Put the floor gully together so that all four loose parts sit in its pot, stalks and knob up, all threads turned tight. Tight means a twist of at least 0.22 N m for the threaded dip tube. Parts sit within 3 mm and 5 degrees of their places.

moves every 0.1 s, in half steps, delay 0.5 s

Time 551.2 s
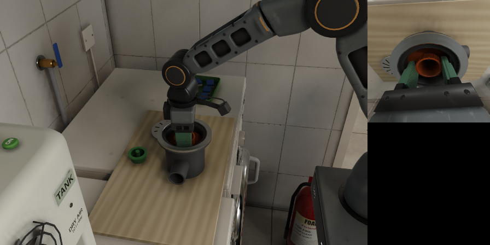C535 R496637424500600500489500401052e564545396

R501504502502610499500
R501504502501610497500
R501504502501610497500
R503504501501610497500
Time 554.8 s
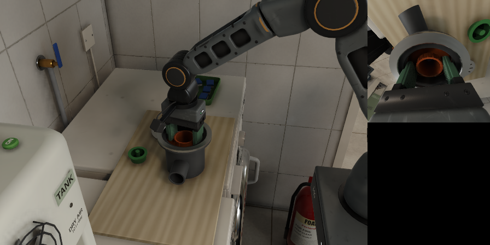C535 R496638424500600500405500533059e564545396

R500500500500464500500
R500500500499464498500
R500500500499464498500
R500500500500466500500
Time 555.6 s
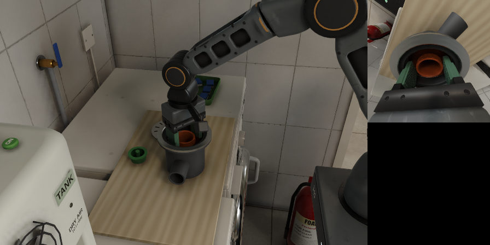C535 R496638424500600500417500444059e564545396

R500498500500464500500
R500500500500464500500
R500500500500464500500
R500500500500464500500
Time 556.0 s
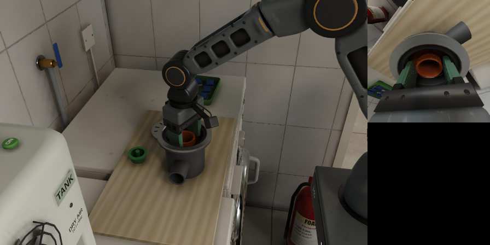C535 R496638424500600500438500422059e564545396

R500500500500466500500
R500500500500466500500
R500500500498462501500
R500500500498440501500
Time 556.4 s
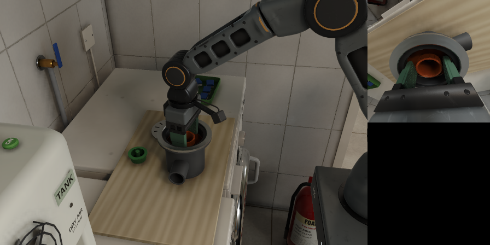C535 R496638424500600500461500408059e564545396

R500500500500412500500
R500500500500396500500
R500500500498392501500
R501500502498390501500
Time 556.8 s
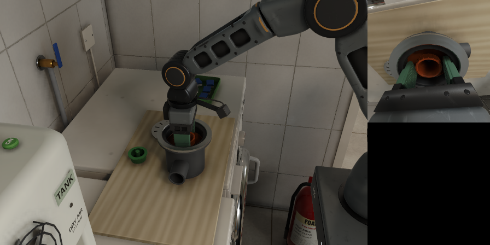C535 R496638424500600500487500401059e564545396

R500500500500390500500
R500500500500392500500
R500500500498394501500
R500500500498428501500
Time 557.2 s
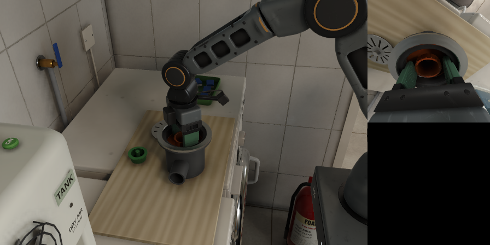C535 R496638424500600500549500413059e564545396

R500500500500470500500
hold
R500500500500500500482
hold
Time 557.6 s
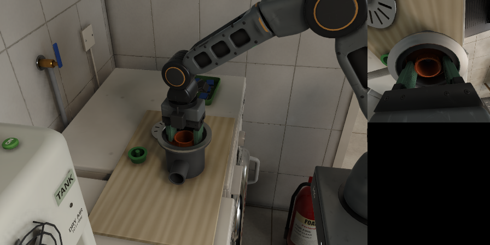C535 R496638424500600500597500475059e564545396

hold
hold
hold
hold
hold
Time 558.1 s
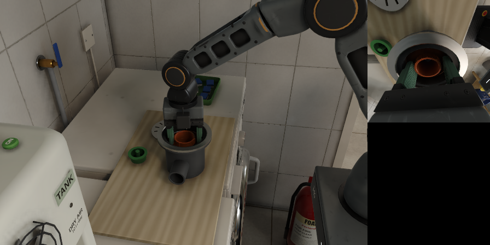C535 R496638424500600500600500498059e564545396

hold
R503500501500544500500
R503502501500590500500
R503502501502608499500
R503502501502610499500
R503502501502610499500
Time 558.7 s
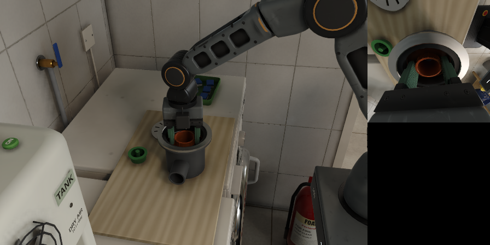C535 R496638424500600500600500498053e564545396

R503502501502610499500
R503502501502610499500
R503502501501612497500
R503502501501612497500
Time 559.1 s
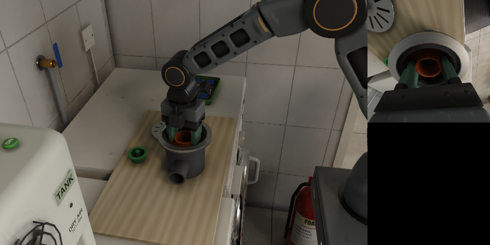C535 R496638424500600500586500449053e564545396

R503502501501610497500
R503502501501610497500
R502502499501610497500
R502502499501610497500
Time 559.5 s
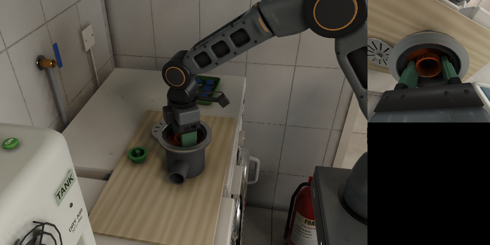C535 R496638424499600500524500403053e564545396

R502502499501608497500
R502502499501608497500
R502502499501610497500
R502502499499610496500
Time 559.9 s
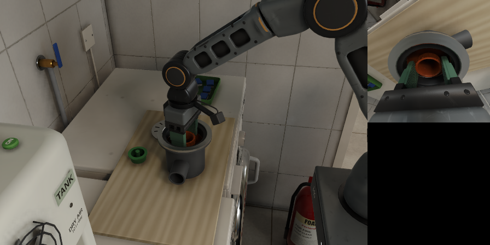C535 R496638424499600500454499411053e564545396

R502502499499608496500
R502502499499608496500
R502502499499608496500
R502502499499610496500
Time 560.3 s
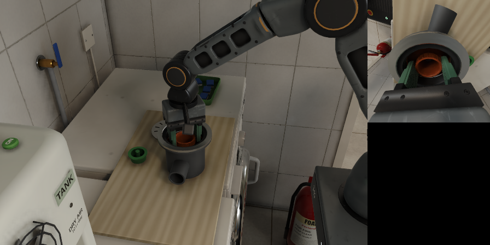C535 R496638424498600500402498481053e564545396

R502502499498610497500
R502502499498610497500
R502502499498602497500
R502502499497564499500
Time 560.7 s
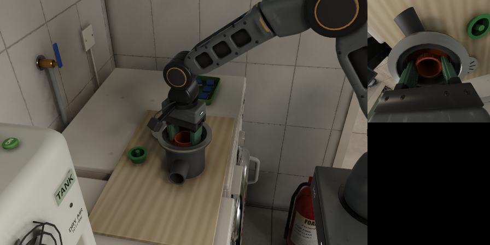C535 R496638424498600501418498558053e564545396

R500502500497524499500
hold
hold
R500502500497498499510
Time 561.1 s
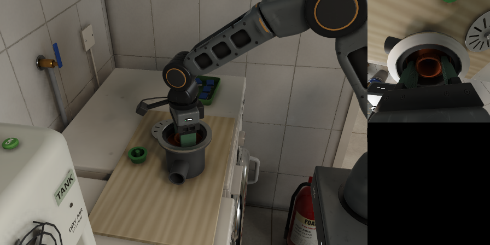C535 R496638424499600501486499599053e564545396

R500502500497498499506
hold
R500502500497500499500
hold
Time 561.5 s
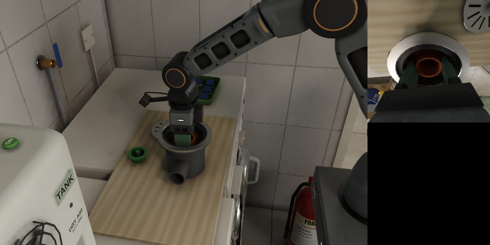C535 R496638424500600501514499599053e564546396

hold
R500498500498492501500
R500498500500454500500
R500498500500414500500
R500498500498396501500
R500498500498392501500
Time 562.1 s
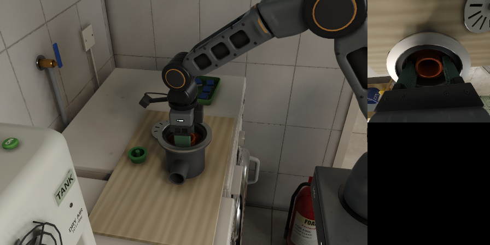C535 R496639424500600500514500599059e564546396

R500498500498390501500
R500500500500390500500
R500500500500392500500
R500500500498396501500
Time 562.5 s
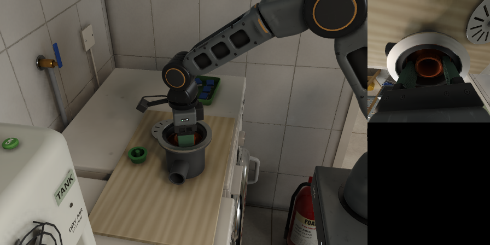C535 R496638424500600500482500598059e564546396

R500500500498420501500
R500500500500448500500
R500500500500462500500
R500500500500464500500
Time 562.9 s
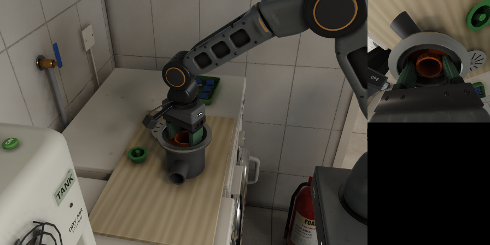C535 R496638424500600500417500555059e564546396

R501500502500464500500
R500500500500464500500
R500500500500464500500
R500500500500464500500
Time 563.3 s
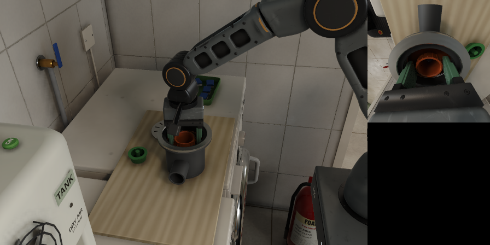C535 R496638424500600500400500499059e564545396

R500500500500466500500
R500500500500466500500
R500500500500464500500
R500500500500464500500
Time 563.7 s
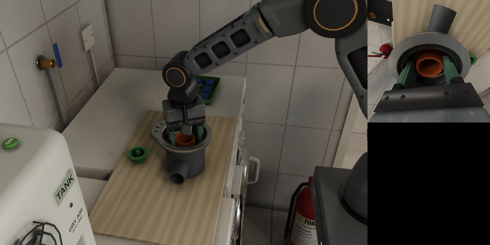C535 R496638424500600500404500472059e564545396

R500500500500464500500
R500500500500464500500
R500500500498464501500
R500500500497464499500
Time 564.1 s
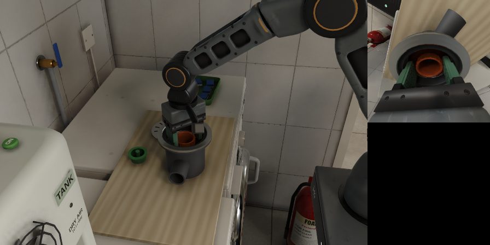C535 R496638424500600500414500448059e564545396

R500500500500466500500
R500500500500460500500
R502500499500434500500
R500500500500408500500
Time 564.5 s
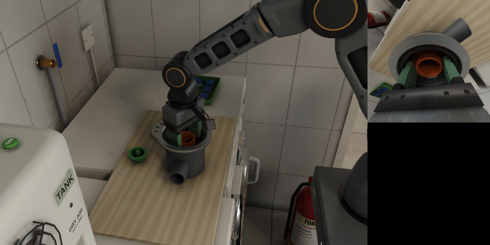C535 R496638424500600500432500427059e564545396

R500500500500394500500
R500500500498392501500
R500500500498392501500
R500500500500392500500
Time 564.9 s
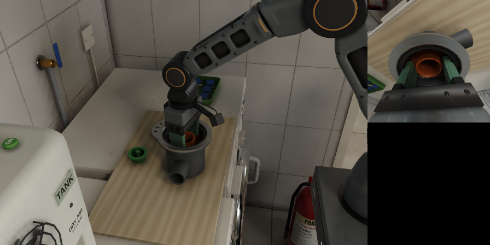C535 R496638424500600500455500411059e564546396

R500500500500390500500
R500500500498390501500
R500500500498392501500
R500500500500398500500
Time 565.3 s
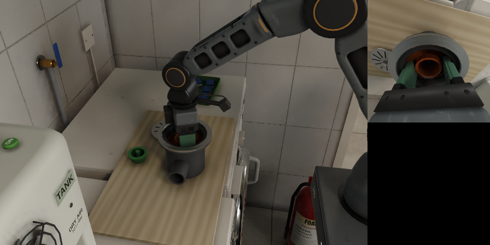C535 R496638424500600500526500403059e564546396

R500500500500436500500
R500500500500476500500
hold
R500498500500500500482
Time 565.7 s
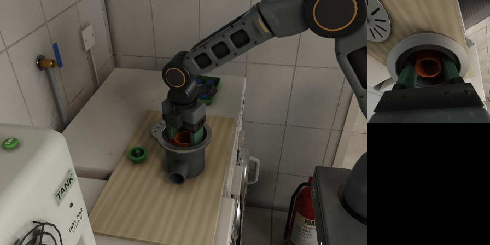C535 R496638424500600500588500452059e564546396

hold
hold
hold
hold
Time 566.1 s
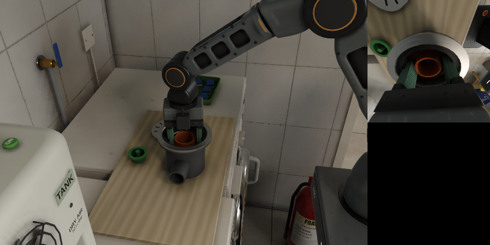C535 R496638424500600500600500498059e564546396

hold
hold
hold
R503502501500542500500
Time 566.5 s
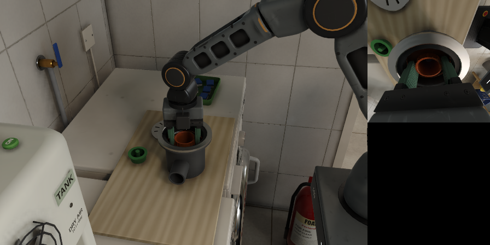C535 R496638424500600500600500499053e564546396

R503502501500584500500
R503504501502602499500
R503504501502602499500
R503504501502602499500
R503506501502604499500
R503506501502604499500
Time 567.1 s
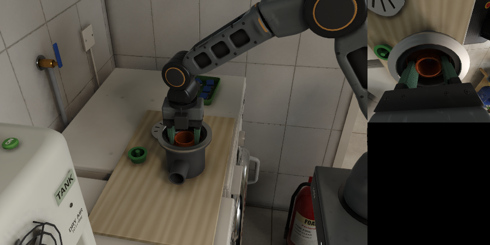C535 R496638424500600500598500479053e564546396

R503506501501602497500
R503506501501602497500
R503506501501604497500
R502506499501604497500
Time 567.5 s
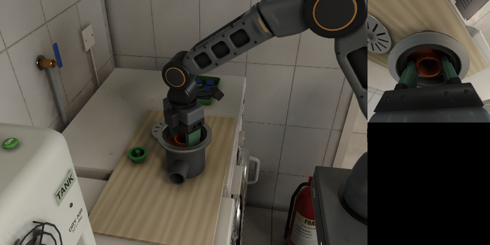C535 R496638424500600500557500418053e564546396

R502506499501602497500
R502506499501602497500
R502506499501604497500
R502506499501604497500
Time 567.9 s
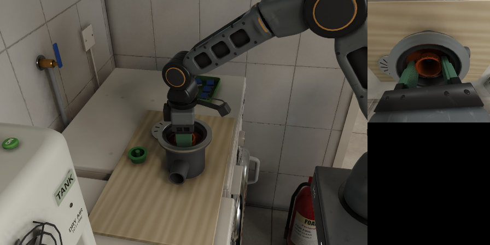C535 R496638424499600500486500401053e564546396

R502506499501602497500
R502506499501602497500
R502506499501604497500
R502506499499604496500
